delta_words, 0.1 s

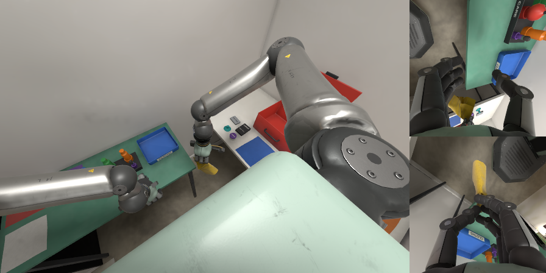R -7 668 339, -1 100 0, -20 0 -98, 0, tips 0 -3 142, 23 2 144, 0 13 148, -23 1 144. L -239 658 192, -15 90 40, -54 -42 73, 56, tips 0 37 145, 23 -36 147, 0 -36 146, -23 -36 146. Base. Camera 806, 0 82 57, 100 0 0

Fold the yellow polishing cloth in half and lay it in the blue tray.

R right 6 down 23 near 1 tipaway 0 open 1t500507497i500500500m500490496r500501500 L right 0 open 1t500500500i500500500m500500500r500500500 B500500500
